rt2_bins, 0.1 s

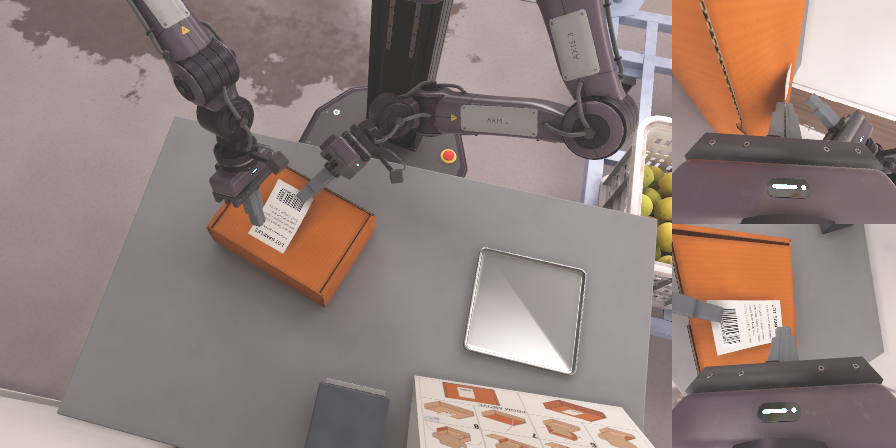R 543 -36 143, 35 30 -88, 94 -11 34, 0. L 459 14 112, 83 -43 -36, 38 -4 93, 0. Base. Camera 833 269 1119, -32 -17 -93, -42 91 -2

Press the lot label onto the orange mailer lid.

0 127 130 117 128 128 128 254 128 128 128 128 128 128 255 128 128 128
